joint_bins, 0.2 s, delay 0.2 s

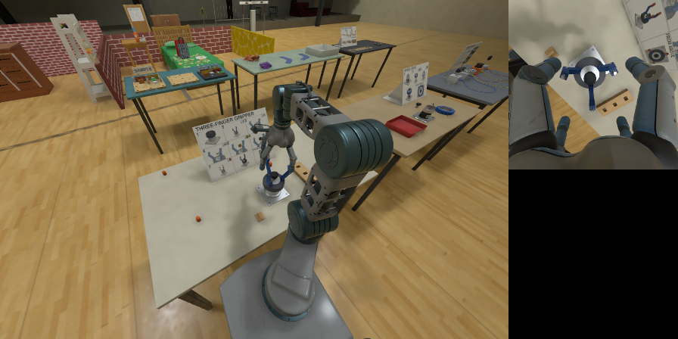R joints 48 -39 -10 112 1 75 64, 459 -168 239, 5 -1 -100, 30 -95 2, 146, tips 0 -82 158, 83 0 158, 0 83 158, -83 0 158. Torso joints 530. Base. Head -24 47. Camera 13 131 722, 63 -28 -73, -40 -92 0

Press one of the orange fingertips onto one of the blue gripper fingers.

128 131 133 127 129 106 124 185 128 134 128 123 128 128 128 123 129 133 128 128 128 128 128 128 128 128
